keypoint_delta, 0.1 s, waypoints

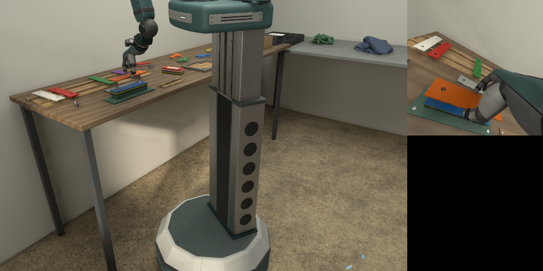R -334 377 1364, -14 98 -11, -63 0 77, 27, tips 15 18 124, 15 75 125, 6 44 63. Base. Camera 1325, 0 45 89, 100 1 0

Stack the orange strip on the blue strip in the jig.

R500500501490499511509499489t500512498i501488498m500500500 B500500500
